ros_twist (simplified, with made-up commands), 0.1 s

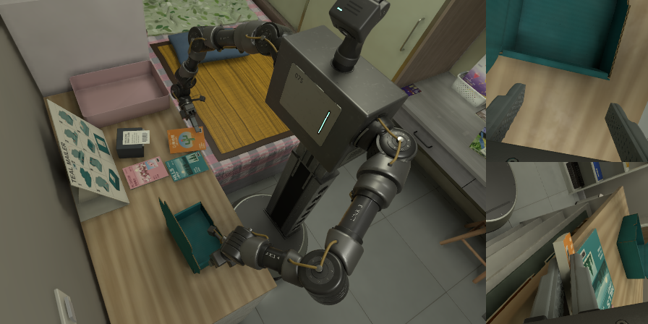R 246 -448 48, 6 90 -44, 16 42 89, 9. L 487 155 136, -1 -21 -98, -100 0 1, 84. Base. Camera 750 399 1227, -41 -40 -82, -82 56 14

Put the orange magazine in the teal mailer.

right_twist: {linear: {x: 0.029, y: 0.019, z: 0.114}, angular: {x: 0.00, y: 0.00, z: 0.00}}
right_gripper: {position: 0.000}
left_twist: {linear: {x: 0.000, y: 0.000, z: 0.000}, angular: {x: 0.00, y: 0.00, z: 0.00}}
left_gripper: {position: 0.084}
cmd_vel: {linear: {x: 0.000, y: 0.000}, angular: {z: 0.00}}
